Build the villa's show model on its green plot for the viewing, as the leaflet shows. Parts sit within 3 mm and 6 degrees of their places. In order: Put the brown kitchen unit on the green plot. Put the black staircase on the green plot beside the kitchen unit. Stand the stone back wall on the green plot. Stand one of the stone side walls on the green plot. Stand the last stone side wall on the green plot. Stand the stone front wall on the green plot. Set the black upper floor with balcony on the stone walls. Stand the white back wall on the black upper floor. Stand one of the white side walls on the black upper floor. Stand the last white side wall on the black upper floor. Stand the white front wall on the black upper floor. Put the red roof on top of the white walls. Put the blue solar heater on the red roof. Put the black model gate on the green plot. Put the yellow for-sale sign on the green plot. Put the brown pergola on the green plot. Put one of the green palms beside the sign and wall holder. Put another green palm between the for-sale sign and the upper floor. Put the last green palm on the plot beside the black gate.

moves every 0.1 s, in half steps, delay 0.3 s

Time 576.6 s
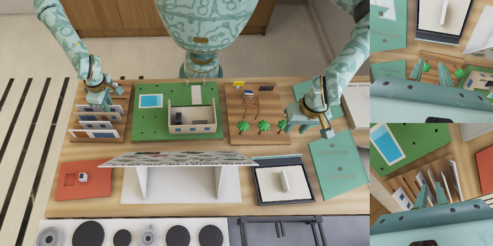C560 R421691376499600500488500401020e389609435 L585680345501600500400501501036e627612403

R493514500
hold
R501498502
hold
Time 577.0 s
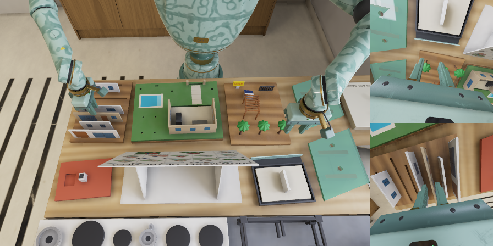C560 R409697376500600499498499400020e387611438 L585680345501600500400501501036e627612403

hold
hold
R500506500
R500516500501498502500
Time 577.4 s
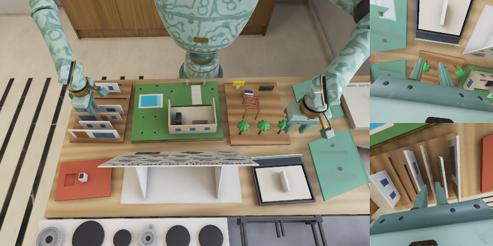C560 R409697376499600499498499400020e387611438 L585680345501600500400501501036e627612403

R500530500
R500538500
R500532500
R499520503
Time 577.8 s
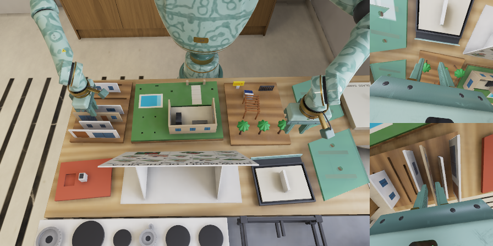C560 R409700376499600500499500400020e388612437 L585680345501600500400501501036e627612403

R501510502
R500506500
hold
hold
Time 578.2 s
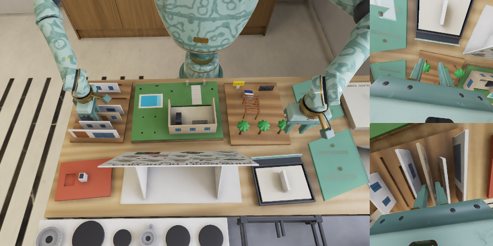C560 R409706376499600500499500400020e389615436 L585680345501600500400501501036e627612403

R500498500500500500480
hold
hold
hold
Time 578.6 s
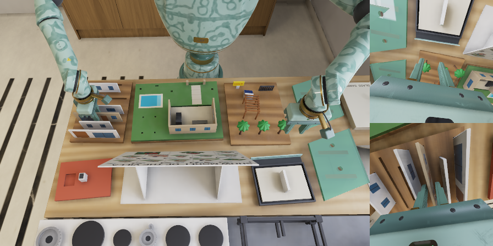C560 R409707376499600500499500400016e389615435 L585680345501600500400501501036e627612403

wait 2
R501488502
R501474502
R501452502
R507434503
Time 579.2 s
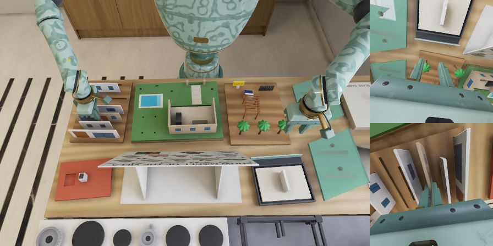C560 R409706376499600500499500400005e389615436 L585680345501600500400501501036e627612403

R518438505
R532450507
R551464511
R572474513
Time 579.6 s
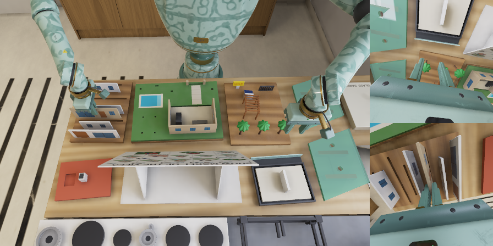C560 R409697376499600500499500400005e387611438 L585680345501600500400501501036e627612403

R587476518500498500500
R596472519
R598472520500498500500
R597472518
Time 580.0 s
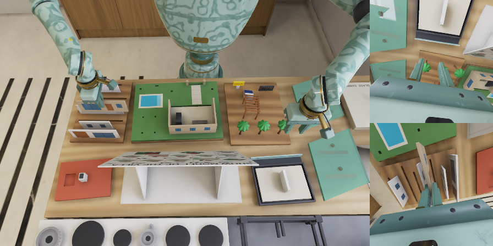C560 R423688379498600500499500400005e388607436 L585680345501600501400501501036e627612403

R597472518
R599472517501498502500
R597472518
R596472519
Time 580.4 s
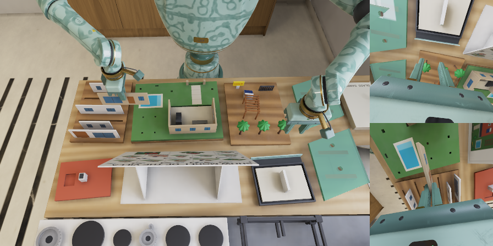C560 R444682383498600499500499400005e394605427 L585680345501600500400501501036e627612403

R597472521
R598472520500498500500
R599472517
R595472518500498500500
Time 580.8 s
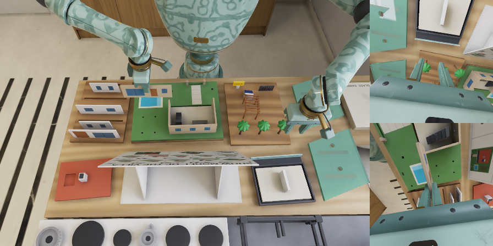C560 R466675387497600499501499400005e406604415 L585680345501600500400501501036e627611403

R587474518
R575480514
R556492510500500500500
R537508508
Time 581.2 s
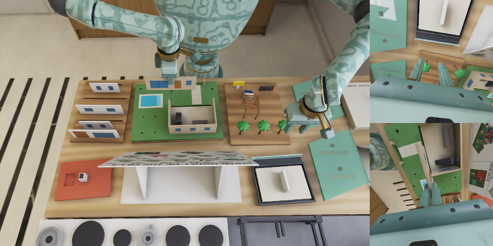C560 R488670391496600499502499400005e422602405 L585680345501600500400501501036e627611403

R522536507500498500500
R512562504
R508584502
R506594501
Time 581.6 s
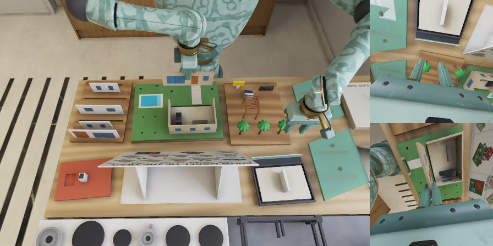C560 R499670393496600499503499400005e431604401 L585680345501600500400501501036e627611403

R504590502
R501576502
R498552501
R499532503
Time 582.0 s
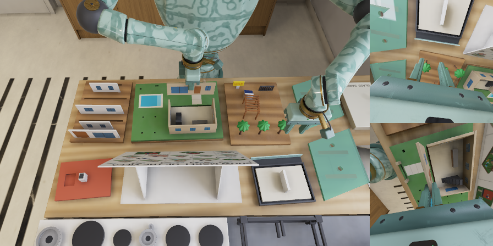C560 R501689393495600500503500400005e435617401 L585680345501600500400501501036e627612403

R499514503
R500502500
hold
hold
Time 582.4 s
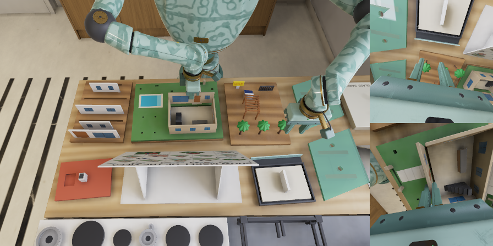C560 R501699393495600499503499400005e436621402 L585680345501600500400501501036e627612403

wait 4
R501498502
hold
hold
hold
R499500498
R499502496
R498506494498500501500
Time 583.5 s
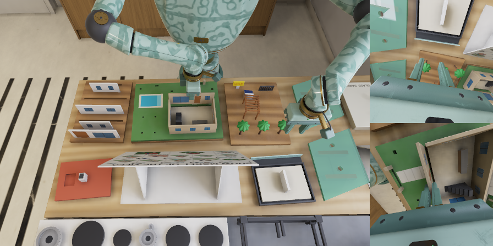C560 R501700393496600499503499400005e436622402 L585680345501600500400501501036e627612403

R498508494
R501508497
R501508502
R503506501
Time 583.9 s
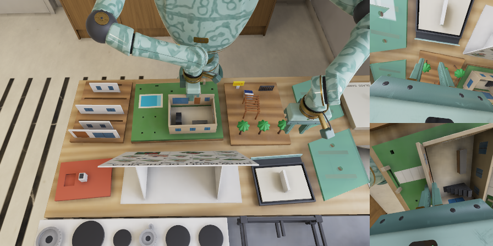C560 R501701392495600498503499400005e436622402 L585680345501600500400501501036e627612403

R503504501
R501506502
R498506501501500497500
R497508499501500494500
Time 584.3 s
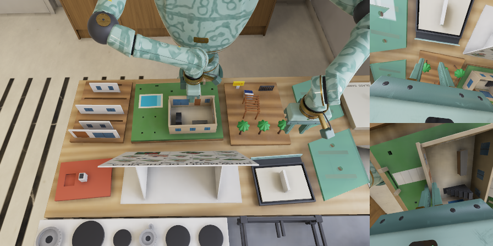C560 R501703392495600498503499400005e437623402 L585680345501600500400501501036e627612403

R497508499501500494500
R498504501
hold
hold
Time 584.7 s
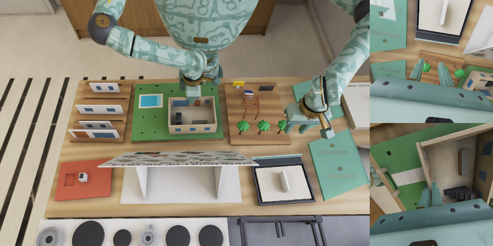C560 R501704392498600499503499400005e436624403 L585680345501600500400501501036e627612403

R500500500500500500515 L498490497499498498490
R500498500 L498484489497498499500
R498488501 L497492468493498500500
R500472500 L493504444486498500500
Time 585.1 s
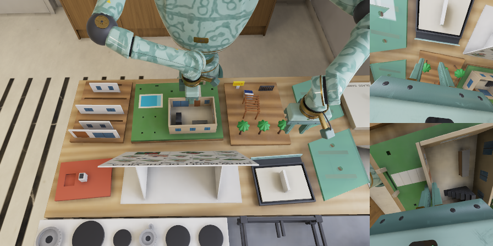C560 R501705392498600499503499400009e435625404 L585679345501600500400501500029e626611402

R500454500 L490524425478496500500
R493442500 L490540412471494500500
R471444500 L490554412468494500500
R448450499 L491562419467494498500
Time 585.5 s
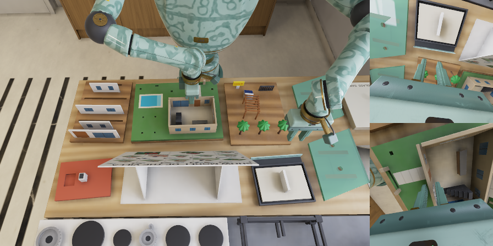C560 R501699391498600499503499400020e434621403 L584681334501600490400501498026e622613399

R423460497 L491566438472496498500
R405468495 L493562458477496499500
R395472495500502500500 L498548480484498499500
R395478495 L500530493
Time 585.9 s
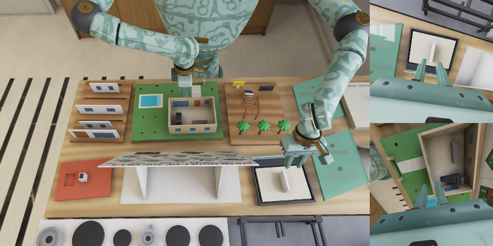C560 R490688391499600499503499400020e423613405 L582694316503595470400501494026e613623395

R393480496 L500514500496500501500
R395480495501502502500
R395480495
R393480493
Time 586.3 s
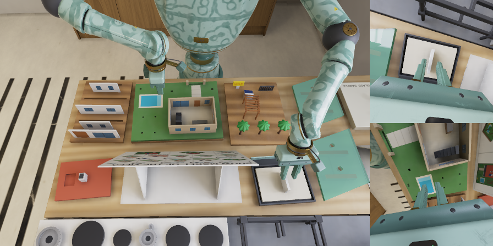C560 R470683390499600499503499400020e408608414 L582701313504593463400501493026e610627395

R393482493500502500500
R392482494
R395484495 L500498500
R396488494
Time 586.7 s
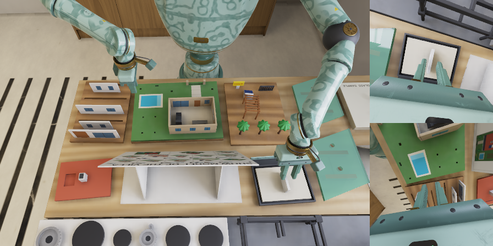C560 R443678388499600499501499400020e390602433 L582702314504593463400501493026e610628396

R405496495501502502500
R419504495
R447514497
R474518498
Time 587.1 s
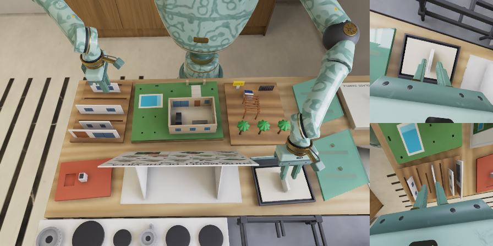C560 R423676387500600499501499400020e384601443 L582701313504593462400501493026e610628396

R490510500498500501500
R498502501
R501500502
hold
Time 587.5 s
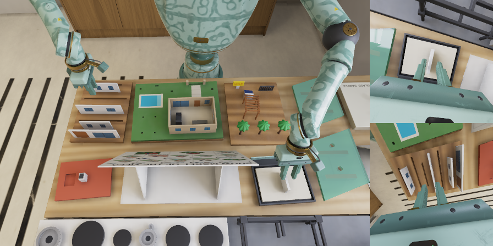C560 R412679387499600500500500400020e381602448 L582701313504593463400501493026e610628396

hold
hold
L501508502
L502520503
L502534503
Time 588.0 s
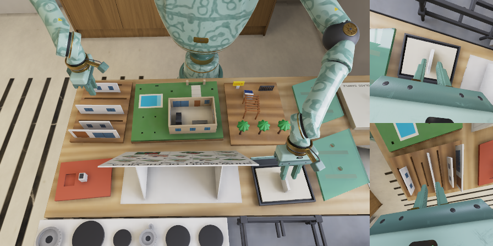C560 R412679387499600499500499400020e381602449 L582701313504593463400501493026e610628396

L501542502
L499536503
L501526502502498499500
L500514500
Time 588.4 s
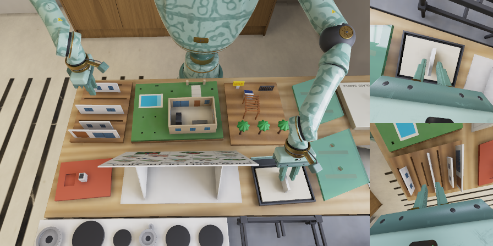C560 R412679387499600499500499400020e381602449 L582709314504593463400501493026e608631396

L500506500500500500500
hold
hold
L501498502500500500474
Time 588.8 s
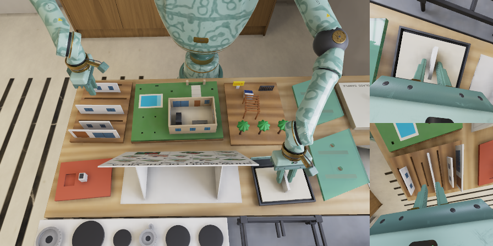C560 R412679387499600499500499400020e381602449 L582712314504593463400501492026e606633396

hold
hold
hold
hold
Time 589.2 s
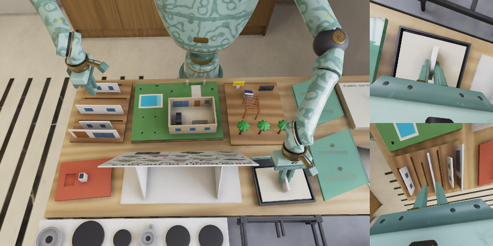C560 R412679387499600499500499400020e381602449 L583713314504593463400501492008e606633396

hold
L500488500
L500472500
L499446503
L497424507
L497406509
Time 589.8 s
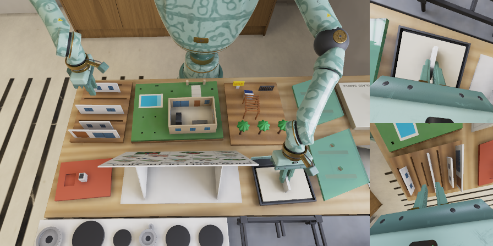C560 R413679387499600499500499400020e381602449 L583711314504593463400501492008e606633396

L494400516
L491398526
L488400535500502500500
L485410549
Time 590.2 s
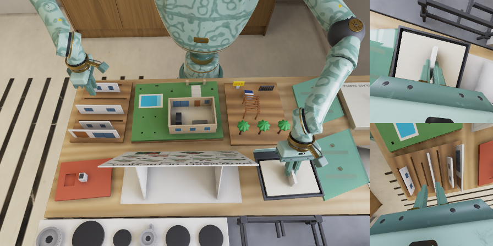C560 R412679387499600499500499400020e381602449 L582691316504593463400501492008e615622396

L480424562
L476440577
L471460585501502502500
L467478593
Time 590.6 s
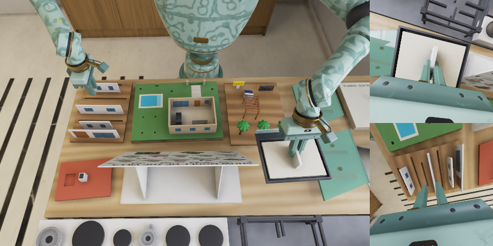C560 R412679387499600499500499400020e381602448 L578672326504593463400501493008e624612400

L462490596500502500500
L452494593
L443494590
L432496581
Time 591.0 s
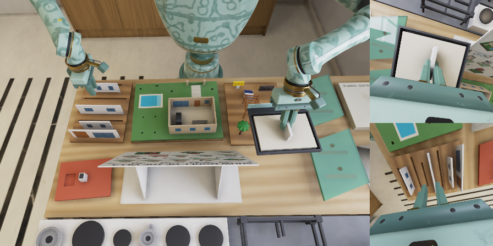C560 R413679387499600499500499400020e381602448 L571666346503593462400501494008e630610406

L422496570
L413496560
L406496550501502502500
L402494538e411484445
